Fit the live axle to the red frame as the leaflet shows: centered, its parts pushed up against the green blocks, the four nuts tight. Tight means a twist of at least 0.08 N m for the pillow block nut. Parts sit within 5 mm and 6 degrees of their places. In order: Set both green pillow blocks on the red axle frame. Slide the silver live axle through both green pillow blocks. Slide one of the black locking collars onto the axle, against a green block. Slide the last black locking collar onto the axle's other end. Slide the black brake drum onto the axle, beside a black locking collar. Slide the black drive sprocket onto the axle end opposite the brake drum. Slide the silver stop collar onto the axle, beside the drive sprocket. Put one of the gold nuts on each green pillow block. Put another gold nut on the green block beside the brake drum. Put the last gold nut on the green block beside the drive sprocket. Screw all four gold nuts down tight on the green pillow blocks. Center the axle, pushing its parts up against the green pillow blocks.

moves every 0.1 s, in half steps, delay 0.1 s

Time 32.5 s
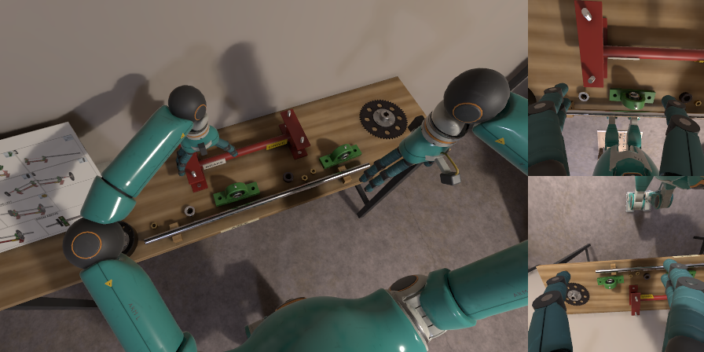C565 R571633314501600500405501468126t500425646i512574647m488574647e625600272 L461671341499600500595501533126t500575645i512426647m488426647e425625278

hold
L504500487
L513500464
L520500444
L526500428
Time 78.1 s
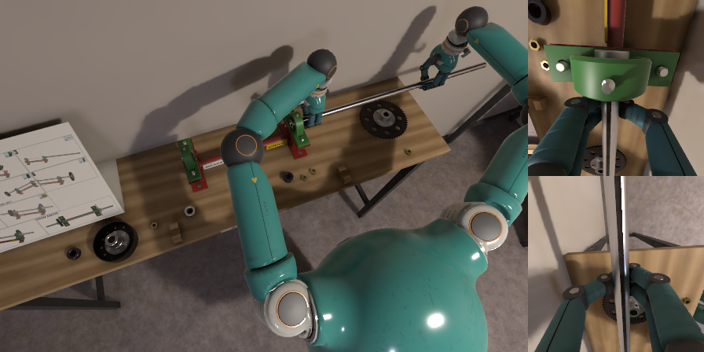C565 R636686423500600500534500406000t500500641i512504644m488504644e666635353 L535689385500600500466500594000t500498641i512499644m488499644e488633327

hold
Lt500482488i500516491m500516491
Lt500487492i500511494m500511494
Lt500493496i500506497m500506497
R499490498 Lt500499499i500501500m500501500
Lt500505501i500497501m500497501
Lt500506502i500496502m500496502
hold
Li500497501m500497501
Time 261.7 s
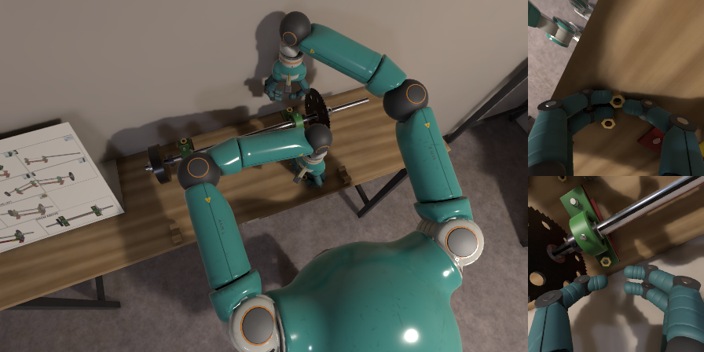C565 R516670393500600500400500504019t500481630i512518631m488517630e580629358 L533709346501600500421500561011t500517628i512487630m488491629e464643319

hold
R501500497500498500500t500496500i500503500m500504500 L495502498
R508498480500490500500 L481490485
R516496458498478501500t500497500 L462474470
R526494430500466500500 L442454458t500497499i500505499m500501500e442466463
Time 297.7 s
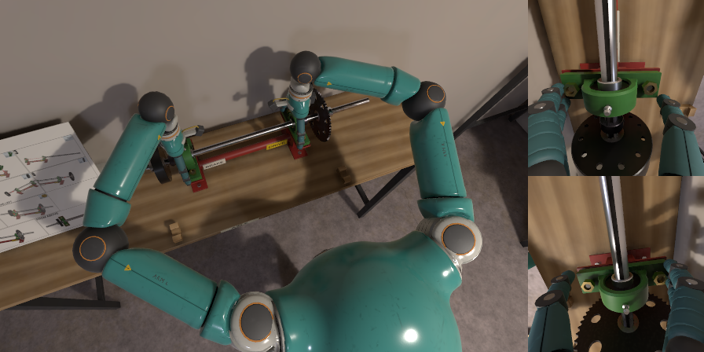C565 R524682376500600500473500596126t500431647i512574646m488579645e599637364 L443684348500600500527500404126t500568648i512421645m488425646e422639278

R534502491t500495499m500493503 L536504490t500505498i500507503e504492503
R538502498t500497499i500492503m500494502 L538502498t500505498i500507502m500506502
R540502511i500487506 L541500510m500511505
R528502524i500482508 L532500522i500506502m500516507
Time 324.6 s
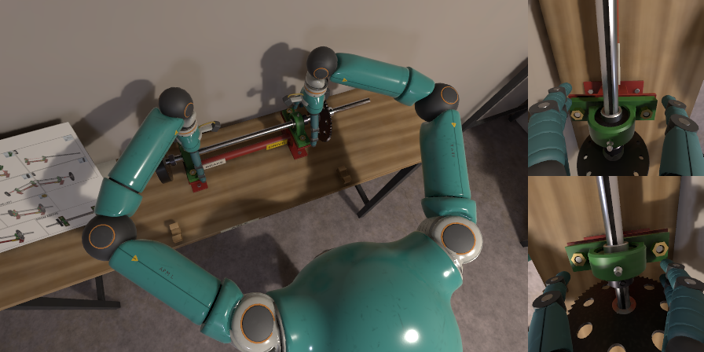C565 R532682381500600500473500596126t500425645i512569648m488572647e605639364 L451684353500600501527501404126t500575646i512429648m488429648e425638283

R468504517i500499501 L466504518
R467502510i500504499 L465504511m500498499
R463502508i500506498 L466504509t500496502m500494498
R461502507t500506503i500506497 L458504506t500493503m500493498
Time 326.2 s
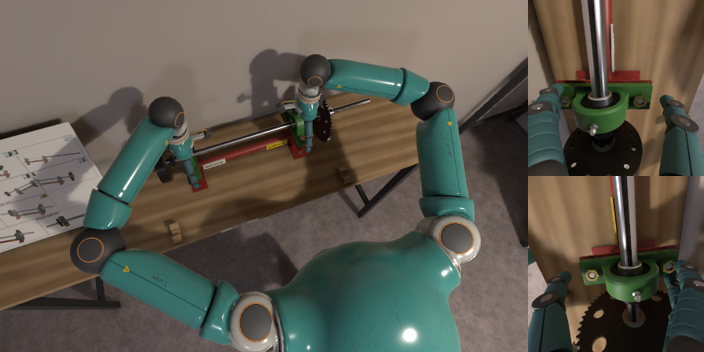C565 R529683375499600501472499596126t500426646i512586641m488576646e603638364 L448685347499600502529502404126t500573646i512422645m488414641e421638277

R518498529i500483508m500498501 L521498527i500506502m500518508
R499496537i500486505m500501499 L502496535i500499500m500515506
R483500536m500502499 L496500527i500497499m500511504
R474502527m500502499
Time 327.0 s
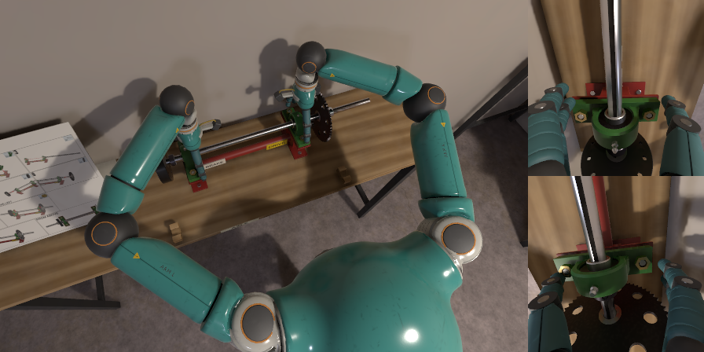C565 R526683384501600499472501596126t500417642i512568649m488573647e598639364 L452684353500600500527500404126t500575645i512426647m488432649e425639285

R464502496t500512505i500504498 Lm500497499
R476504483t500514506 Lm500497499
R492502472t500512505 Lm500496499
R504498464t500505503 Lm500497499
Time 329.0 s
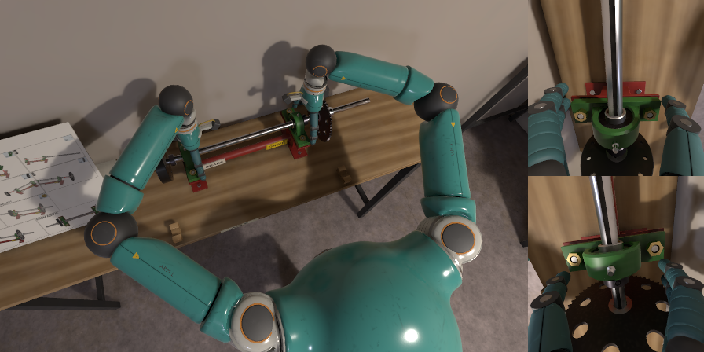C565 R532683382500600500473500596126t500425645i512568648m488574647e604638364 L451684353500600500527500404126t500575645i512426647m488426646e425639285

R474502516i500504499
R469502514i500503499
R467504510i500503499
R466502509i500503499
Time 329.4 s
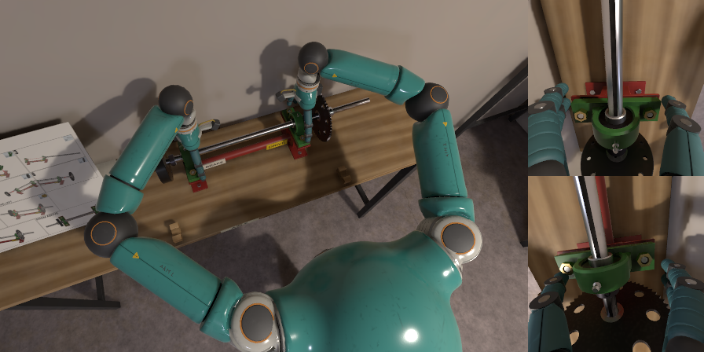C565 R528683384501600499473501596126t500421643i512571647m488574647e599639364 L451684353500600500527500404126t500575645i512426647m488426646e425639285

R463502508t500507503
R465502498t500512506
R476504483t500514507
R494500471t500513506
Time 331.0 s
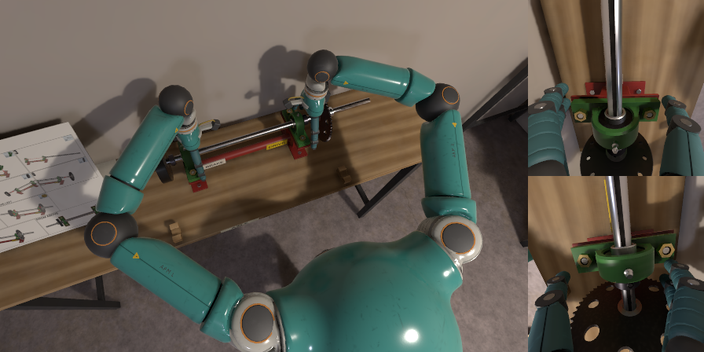C565 R533683379499600500473499596126t500425646i512572647m488572647e606639364 L451684353500600500527500404126t500575645i512426647m488426646e425639285

R474502527i500495502
R466502518i500498501m500501500
R467504510i500503499
R465502507t500503501i500507498
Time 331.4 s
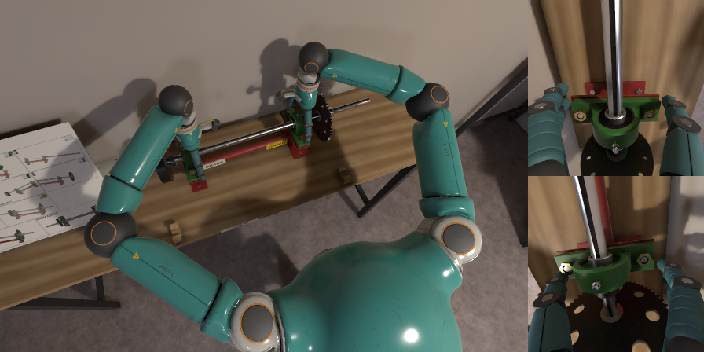C565 R528683384501600499473501596126t500420644i512566649m488574646e599638364 L451684353500600500527500404126t500575645i512426647m488426646e425639285

R463502506t500508503
R465502498t500512505i500505498
R475504486t500515506
R492500472t500513505
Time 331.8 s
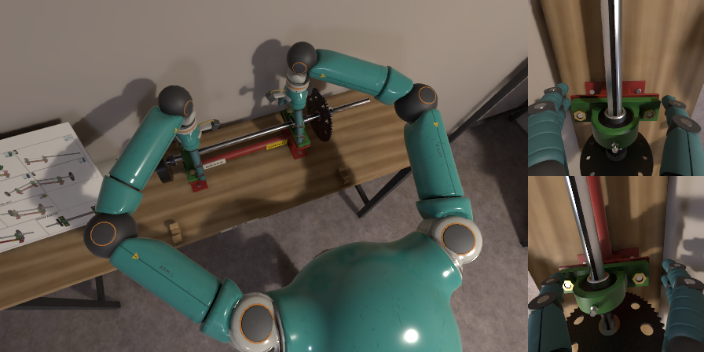C565 R521683383500600499473501596126t500422644i512573647m488574647e592639364 L451684353500600500527500404126t500575645i512426647m488426646e425639285

R506496463t500508503 Lm500500501
R515500468
R519500476t500501501
R526504484t500499500
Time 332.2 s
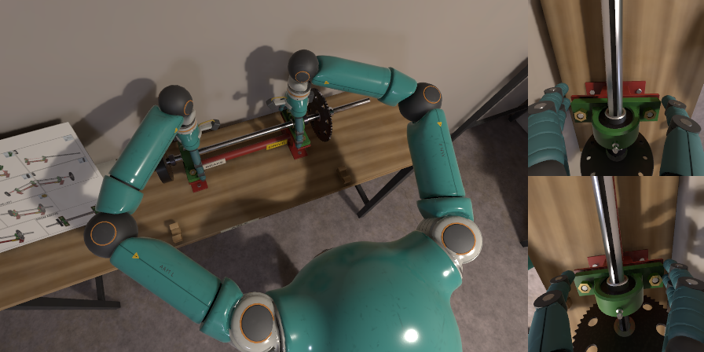C565 R522683377500600500473500596126t500431647i512574646m488576646e595638364 L451684353500600500527500404126t500575645i512426647m488425647e425639285

R530508489t500497499
R531508491t500495498m500495502
R536506495t500495498i500495502m500493502
R539504505i500489505m500493503
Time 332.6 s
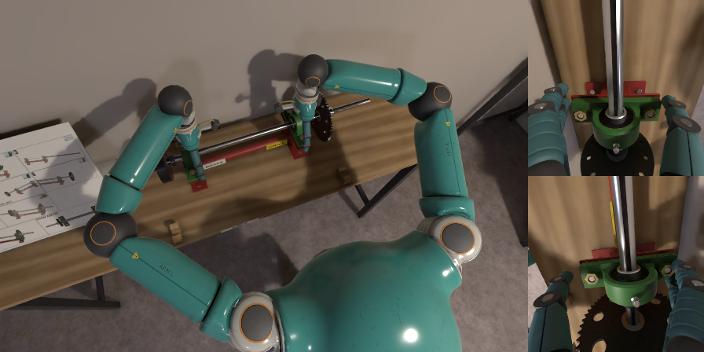C565 R527683375499600501472499596126t500428646i512585642m488578645e601638364 L451684353500600500527500404126t500575645i512426647m488425647e425639285

R533504516i500484507m500493502 Lm500501500
R515498528i500483508m500499501
R500496538i500487505m500502499
R485500535i500491503m500503499
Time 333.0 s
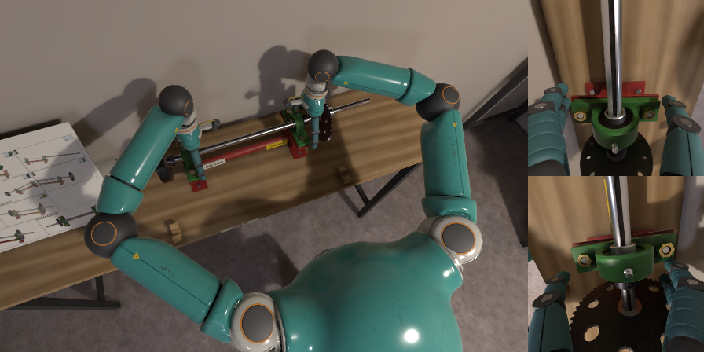C565 R532683380499600500473499596126t500425645i512571648m488572647e605639364 L451684353500600500527500404126t500575645i512426647m488426647e425639285

R474502527
R465502516i500498501
R465502511i500503499
R465502507i500506498
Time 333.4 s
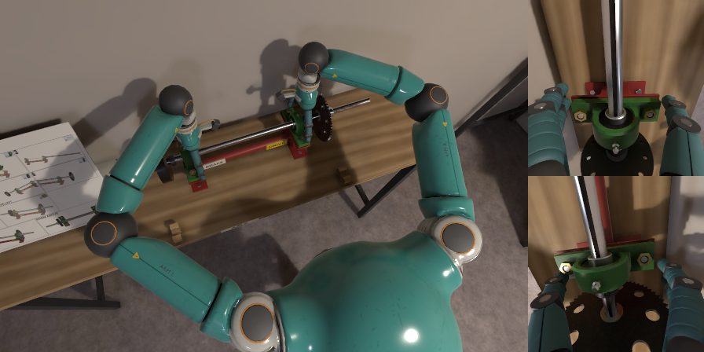C565 R527683384501600499472501596126t500419643i512567649m488574647e598639364 L452684353500600500527500404126t500575645i512426647m488426647e425639285

R463502506t500507503i500507498
R464502496t500511505i500505498
R474504484t500514506
R492502472t500513505
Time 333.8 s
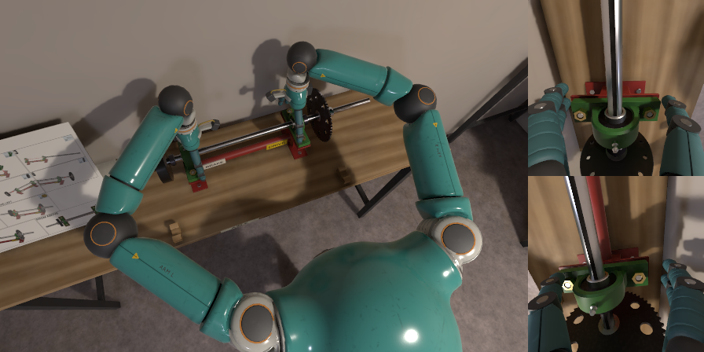C565 R520683383501600499473501596126t500424645i512573647m488574647e592639364 L451684353500600500527500404126t500575645i512426647m488426647e425639285

R506498463t500508504
R514500466e525492500
R519500476t500502501e527488500
R526504484t500499500e528496501
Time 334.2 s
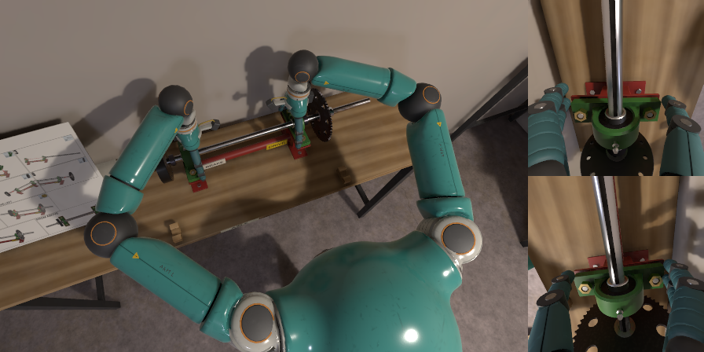C565 R523683376500600500473500596126t500431648i512575646m488577645e596638364 L451684353500600500527500404126t500575645i512426647m488426647e425639285

R531506491t500497499m500496502
R534506491t500495498
R536506495t500495497i500495502m500493503
R536504504t500497498i500489505m500493503
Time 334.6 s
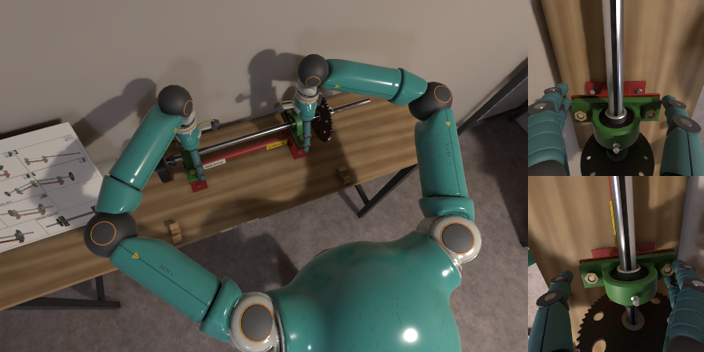C565 R528683375499600501472499596126t500428647i512585641m488577645e601638364 L451684353500600500527500404126t500575645i512426647m488426647e425639285

R531502516t500498499i500484508
R515498528i500483508m500499501
R502496538i500487505m500502499
R498500526i500491503
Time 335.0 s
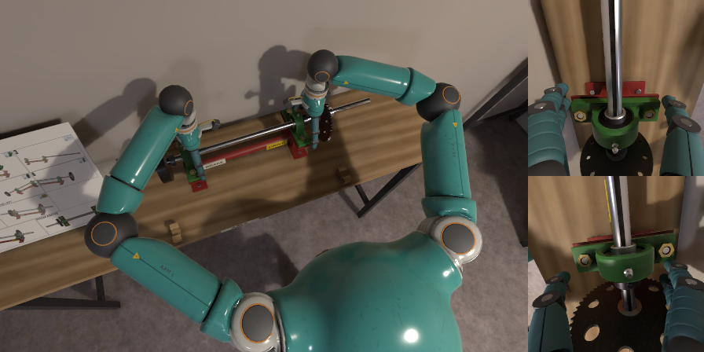C565 R532682380500600500473500596126t500425645i512570648m488572648e605639364 L451684353500600500527500404126t500575645i512426647m488426647e425639285

R498502510
Ri500499501
Ri500501500
R496502502i500502499
R486502512i500502499
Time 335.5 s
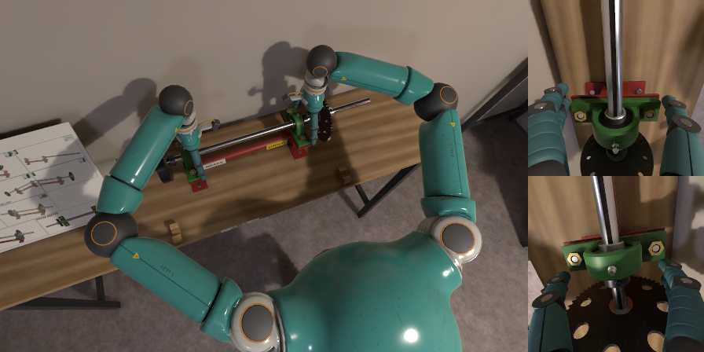C565 R532683382500600500473500596126t500425646i512568649m488574647e605639364 L451684353500600500527500404126t500575645i512426647m488426647e425639285

R473500518i500503498
R467502515i500503499
R467504510i500504498
R466502509i500503499
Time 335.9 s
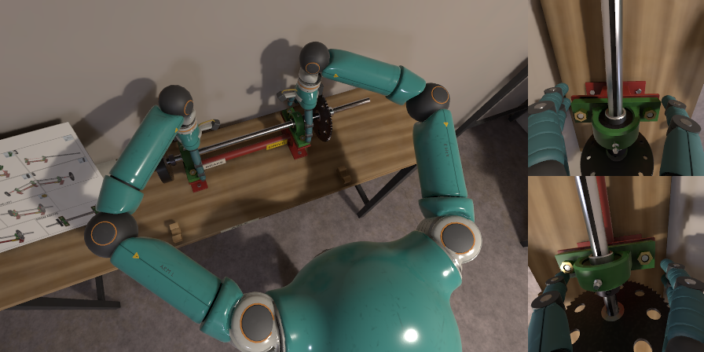C565 R528683384501600499473501596126t500423644i512571648m488574647e599639364 L451684353500600500527500404126t500575645i512426647m488426647e425639285

R463502508t500508503
R465502498t500512506
R476504483t500515507
R494502471t500513506
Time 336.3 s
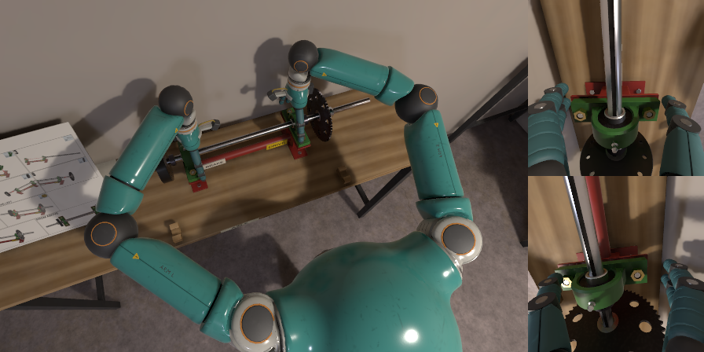C565 R521683384500600498472502596126t500418642i512574647m488574647e592639364 L451684353500600500527500404126t500575645i512426647m488426647e425639285

R505498461t500508503
R514500466
R519500476
R528504485t500499500
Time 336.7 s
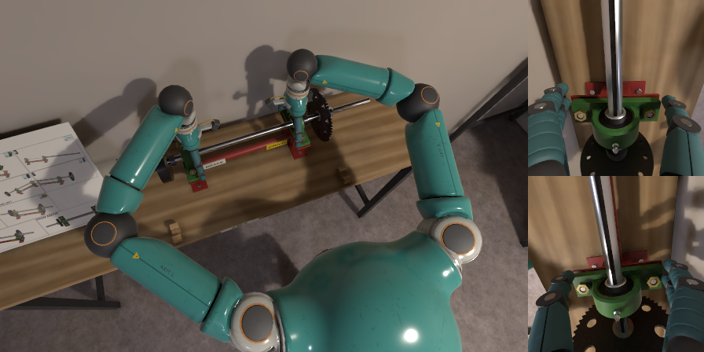C565 R522682377500600500473500596126t500431648i512574646m488576646e596639364 L451684353500600500527500404126t500575645i512426647m488426647e425639285

R533508490t500497499
R532508492t500495498m500495503
R536506495t500495498m500494503
R537504506i500489505m500493503e533498499
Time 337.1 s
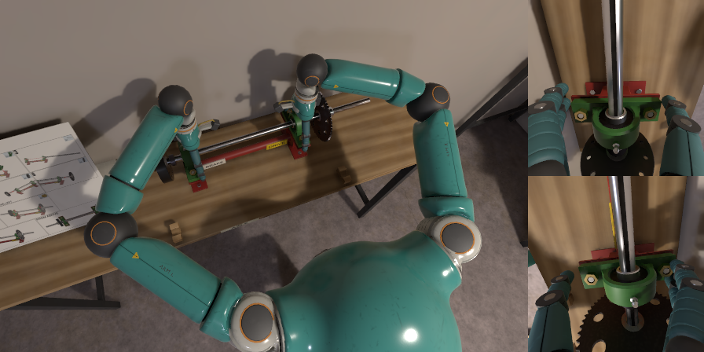C565 R527683375499600501472499596126t500428647i512584642m488578645e603639364 L451684353500600500527500404126t500575645i512426647m488426647e425639285

R531502516i500484507e526496498
R515498528i500484507m500499500
R500498538i500488505m500502499
R485500535i500492503
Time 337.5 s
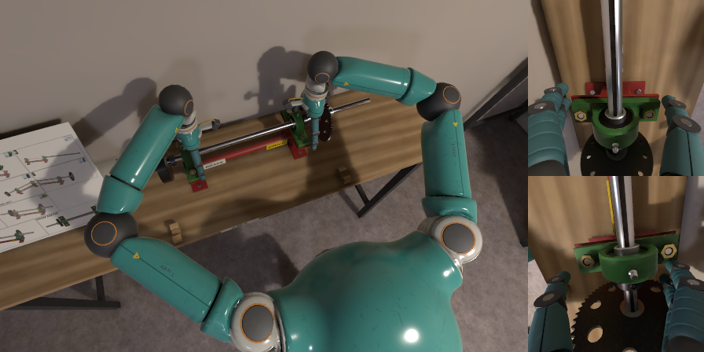C565 R533683378499600501473499596126t500425646i512574647m488571648e606638364 L451684353500600500527500404126t500575645i512426647m488426647e425638285

R474500527
R467502515i500498501
R467504510i500503499
R465502507i500506498
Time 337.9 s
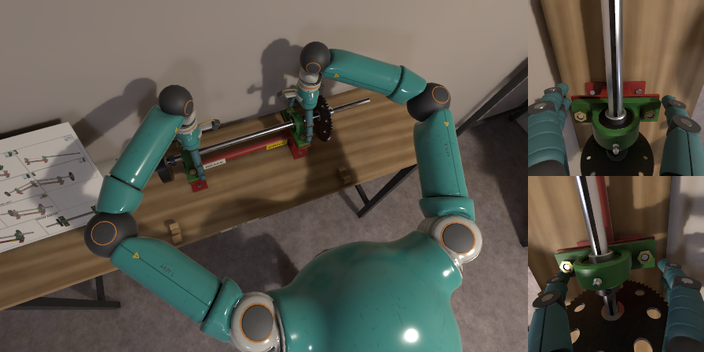C565 R528683384500600499473501596126t500423645i512567649m488573647e599639364 L451684353500600500527500404126t500575645i512426647m488426647e425639285

R460502505t500507503i500506498
R464502496t500511505i500505498
R474504484t500514506
R492500472t500513505
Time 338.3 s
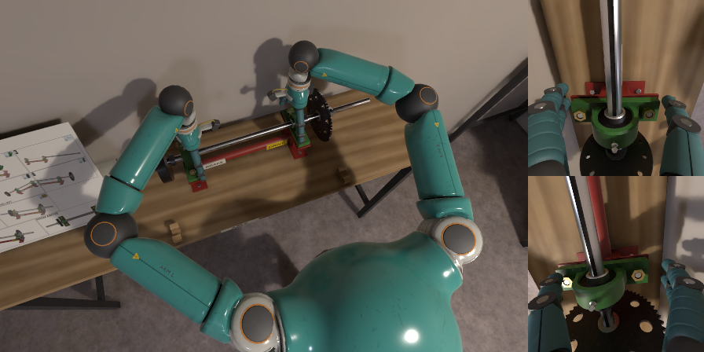C565 R521683384500600498472502596126t500418642i512573647m488574647e592639364 L451684353500600500527500404126t500575645i512426647m488426647e425639285

R506498463t500508503
R514500466t500505502
R519500476t500502501
R526504484t500499500
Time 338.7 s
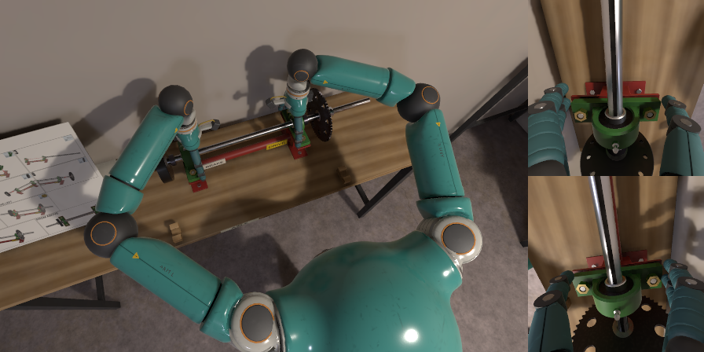C565 R522683377500600500473500596126t500430647i512574647m488575646e595639364 L451684353500600500527500404126t500575645i512426647m488426647e425639285

R531506491t500496498
R532508492t500495498m500495502
R536508495t500495498i500495502m500494503
R537504506t500497499i500489505m500494503
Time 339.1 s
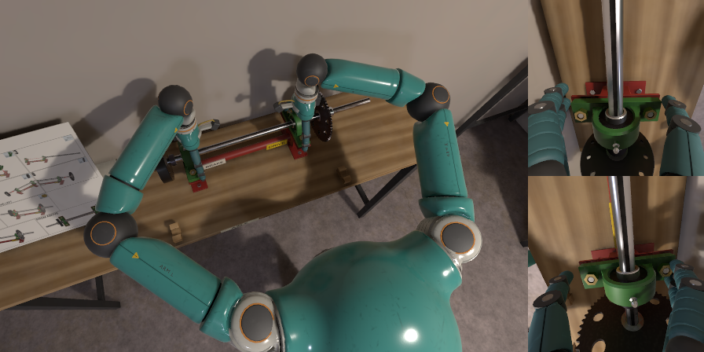C565 R527683375499600501472499596126t500428646i512583643m488578645e601639364 L451684353500600500527500404126t500575645i512426647m488426647e425639285

R531502516i500484507m500494503
R515498528i500483507m500499500
R500498538i500487504m500501499
R485500537i500491503m500502499
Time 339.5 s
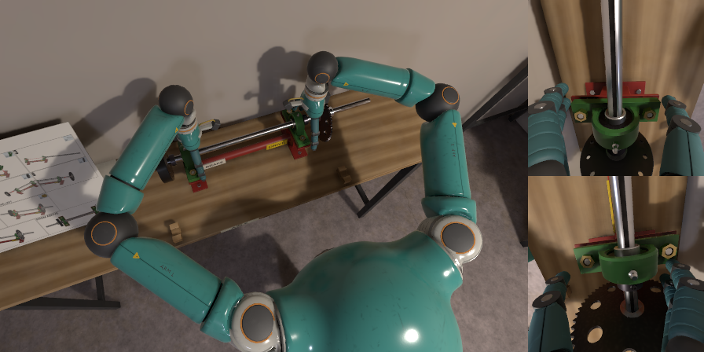C565 R533683378499600501473499596126t500425645i512574646m488572648e606639364 L451684353500600500527500404126t500575645i512426647m488426647e425639285

R474502527i500496502
R465502516i500499501
R465502511i500504499
R466502509i500506498
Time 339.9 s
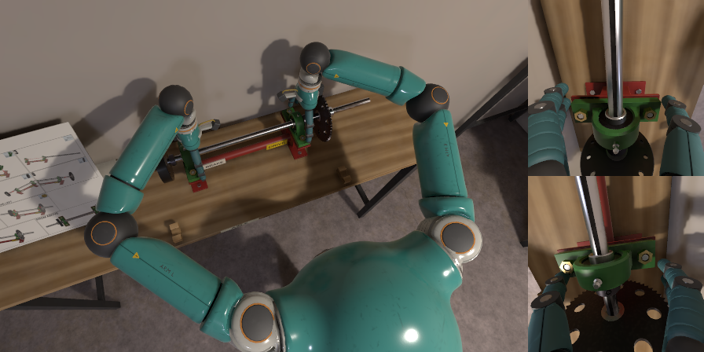C565 R528683384500600499473501596126t500423644i512567649m488574647e599640365 L451684353500600500527500404126t500575645i512426647m488426647e425639285

R463502506t500508504i500507498
R466504495t500512506e475490495
R476506483t500514506i500502499e485492497
R492500472t500513505
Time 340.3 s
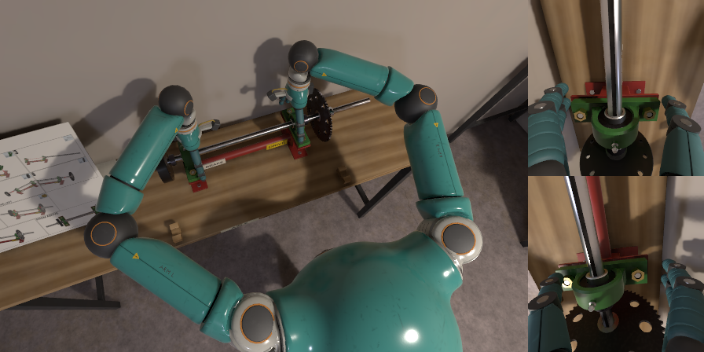C565 R521683383501600499473501596126t500422644i512574647m488574647e592639364 L451684353500600500527500404126t500575645i512426647m488426647e425639285

R506498463t500508503
R515500468
R519500476t500501501
R526504484t500499500
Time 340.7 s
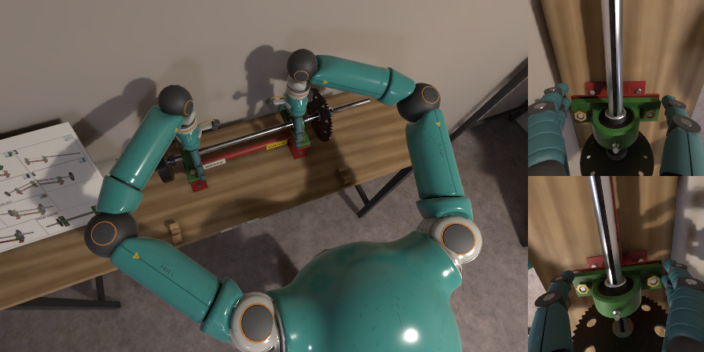C565 R521683377500600500473500596126t500431648i512574647m488575646e595638364 L451684353500600500527500404126t500575645i512426647m488426647e425639285

R533508490t500497499
R534508491t500495498m500494502
R537506497t500495498m500494503
R540504508i500492503m500492503
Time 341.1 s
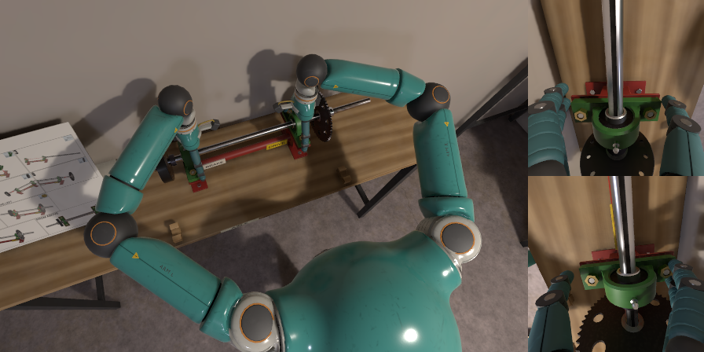C565 R526683375499600501471499596126t500428647i512581644m488579645e601639364 L451684353500600500527500404126t500575645i512426647m488426647e425639285

R540504520i500486507m500492503
R519500528i500483508m500498501
R502496535i500487505m500502499
R498500526
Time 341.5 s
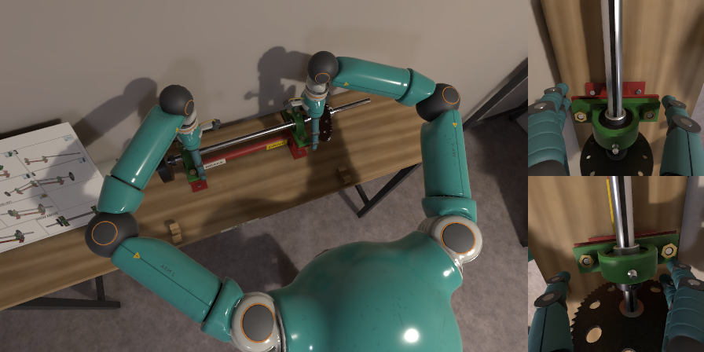C565 R533683378499600501473499596126t500425646i512575646m488571648e606639364 L452684353500600500527500404126t500575645i512426647m488426647e425639285

R498500513
Ri500499501
Ri500501500
Ri500502499
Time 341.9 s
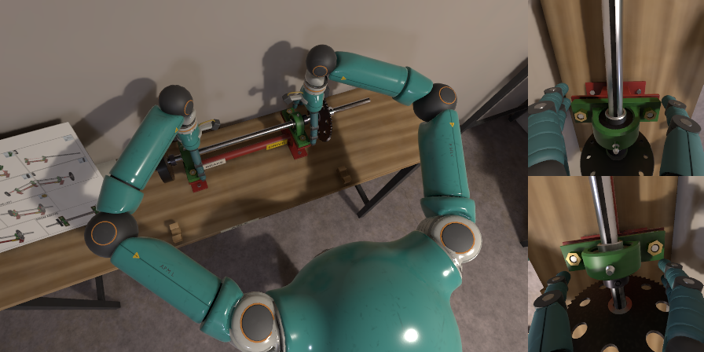C565 R532683382500600500473500596126t500425646i512567649m488574646e604639364 L451684353500600500527500404126t500575645i512426647m488426647e425639285

Ri500503499
Ri500504498
Ri500504498
Ri500504498 L500496500
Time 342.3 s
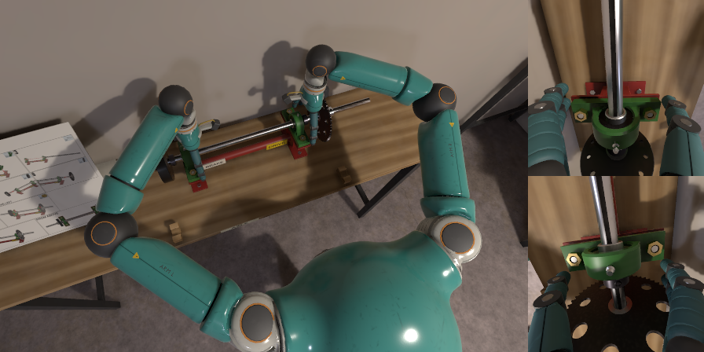C565 R532683382500600500473500596126t500425646i512571647m488574646e604639364 L451684353500600500527500404126t500575645i512426647m488426647e425639285

R500494500i500503499 L500478500
R500488500 L500458500500498500500t500495500i500504500m500504500
R500482500 L501456497500484500500t500487500i500512500m500512500
R500480500 L500464496500468500500i500512500
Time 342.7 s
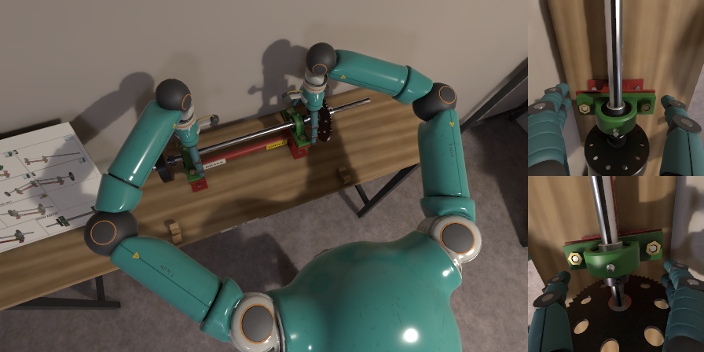C565 R532680382500600500473500596126t500425646i512574646m488574646e604638364 L451677353500600500532500405122t500570646i512431647m488431647e426636285

R500478500 L500470496500452500500t500490500i500511500m500511500
R498480501t500504500i500495500m500495500 L499474494500440500500t500493500i500511500m500511500e503480494
R496482502t500512500i500487500m500488500 L501476493500434500500t500494500i500511500m500511500e503480492
R495486503501504502500m500488500 L500478491500434500500t500495500i500511500m500511500e502482490
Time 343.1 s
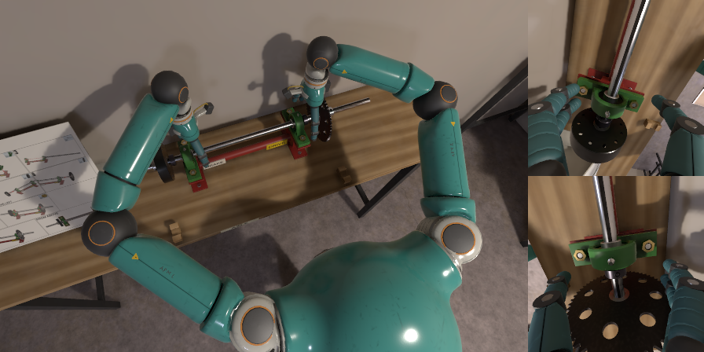C565 R532677382500600500473500596126t500427646i512571647m488571647e603637364 L451672352500600500562500422099t500559646i512444647m488443647e427634284

R496490505501508502500t500510499i500489500m500489500 L501480488499436498500t500494499i500511499m500511499
R494492505503512501500t500507499i500488500m500489500 L501484484499436498500t500493500i500511495m500511496
R494492505503512501500t500506500i500488500m500488500 L501488481500436500500t500492500i500512490m500512491
R494492505503512501500t500506500i500488500m500488500 L499492480500434500500t500492499i500513485m500513485
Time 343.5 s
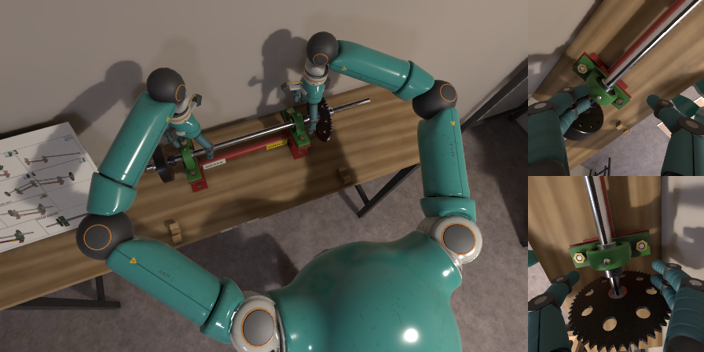C565 R531674383499600501479499598099t500440645i512556647m488556647e602636364 L452668349500600500591500459077t500552645i512458644m488457645e427630282

R492492506501512502500t500506500i500488497m500488498 L501494479500434500500t500491496i500511488m500511487
R490492507502512504500t500508500i500488493m500488493 L501496477499436498500t500491493i500510493m500510492
R490494507502512504500t500508500i500487487m500488488 L500500475499436498500t500491489i500510497m500510497
R492492506503514501500t500509499i500488487m500488486 L500504475498434501500t500488487i500506499m500511499e493492479
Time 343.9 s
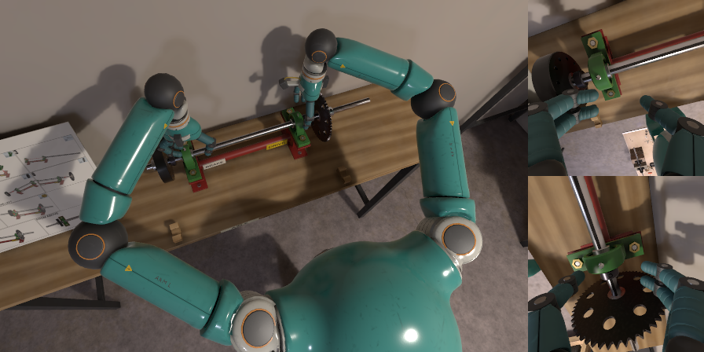C565 R529673384497600503488497599075t500448646i512540642m488540643e601635363 L452667344500600500600500506052t500541641i512472631m488471631e425629278

R492494506503514501500t500509495i500489490m500489490 L500506478498434501500t500490491i500505500m500505500e495488478
R492494506502512504500t500510492i500490496m500490495 L501506479499434498500t500492495i500505500m500505500
R490494507502512504500t500509490i500491499m500490499 L501510479499436498500t500494498
R490492507501512502500t500502500i500495499m500494499 L501516481500436500500t500495500
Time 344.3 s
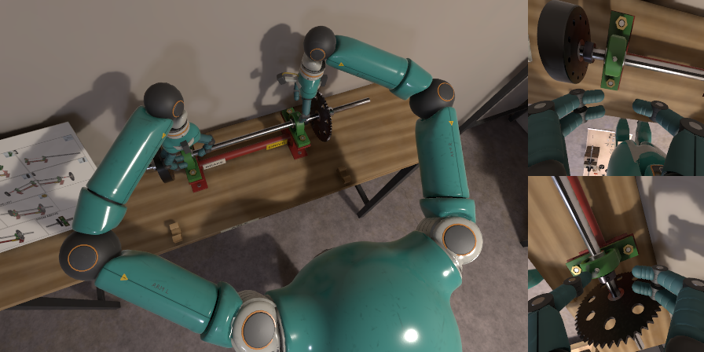C565 R527671386496600504498496600050t500460640i512527631m488527631e599634363 L452668340500600500585500552033t500529630i512479631m488479631e424628274

R492494506501512502500t500494506i500494500m500494500 L501520484500436500500t500493500
R492494506502512504500t500501502i500498499m500499499 L500518487500440500500t500496499m500501499
R492496506502512504500t500507497i500498499m500498499 L501512493500462500500t500493497i500505498m500505498
R493498508501512502500t500511492i500497499m500497499 Lt500500499i500501500m500501500
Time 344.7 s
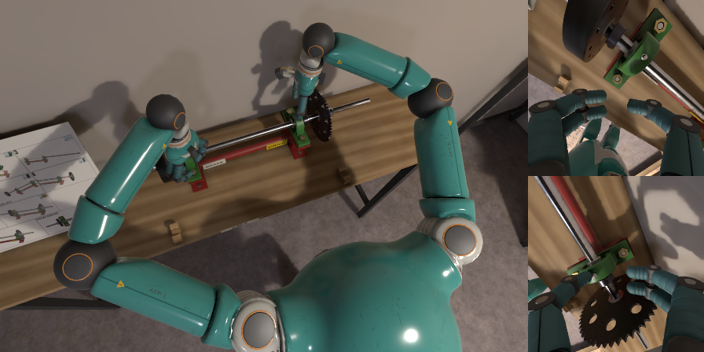C565 R525670387494600506507495600045t500459641i512521630m488521631e598633363 L452672336500600500555500584024t500522629i512481630m488481630e422629270

R494498510503514501500t500508493i500497499m500496499 Lt500496499i500504499m500504499
R493498508503514501500t500506494i500496499 Lt500500502i500498501m500498501
R492496506502512504500t500503496i500496500m500497500 L500500500
R492498506502512504500t500502497i500497500m500497500 Lm500497501
